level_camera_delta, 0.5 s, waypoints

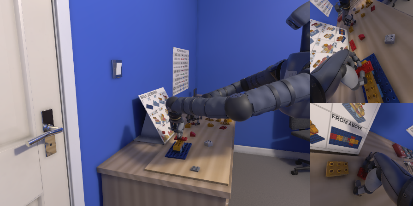R 261 431 1472, -1 100 0, -58 -1 82, 34, tips 17 13 109, 15 81 110, 6 44 74, -10 40 66, -21 39 60. L 124 379 1046, 0 100 0, -26 0 -96, 6, tips 18 -31 106, 18 -61 107, 6 -43 75, -10 -40 66, -21 -39 59. Base. Camera 440, 0 18 98, 100 1 0

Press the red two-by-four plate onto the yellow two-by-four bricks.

R500503500500500499499t499500500i500499500m500500500r500500500l500500500 L500510499500500500494t500492497i501510496m500500495r500500495l501499496 B500500500
